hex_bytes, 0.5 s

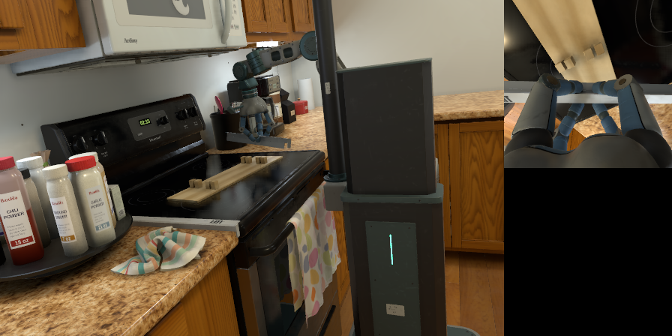R -11 272 1574, 7 100 5, 22 -7 97, 32, tips 0 -25 155, 23 0 155, 0 25 156, -23 0 155. Base. Camera 1297, -3 24 97, 99 14 0

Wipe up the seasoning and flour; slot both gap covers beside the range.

6F6BFB904673797403E4C8008008008008007F7800800800800800800800800800
